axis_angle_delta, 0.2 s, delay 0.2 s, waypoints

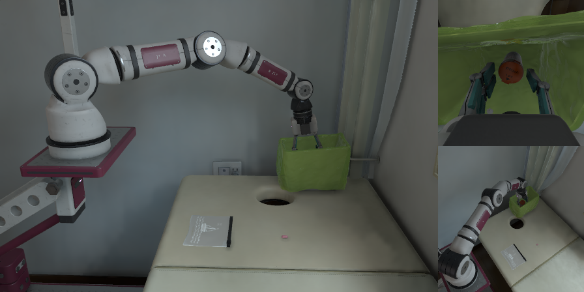R 953 327 106, 17 1 -99, -98 3 -17, 62. Camera 726 -1032 634, -6 94 -34, 100 6 -1

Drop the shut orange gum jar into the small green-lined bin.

position: -0.6 -0.1 3.5; rotation: 0.45 0.89 -0.10 0.3; gripper: 7.3
